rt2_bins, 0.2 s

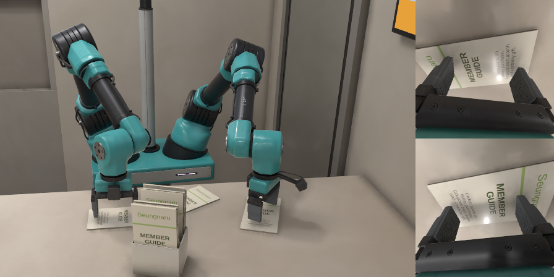R 658 -179 30, -1 -1 -100, 8 100 -1, 94. L 734 223 33, 0 1 -100, 71 -70 -1, 94. Camera 1820 -218 733, -89 23 -39, 24 97 2

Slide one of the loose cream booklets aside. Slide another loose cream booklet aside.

0 128 128 124 128 128 128 0 128 128 122 128 128 128 0
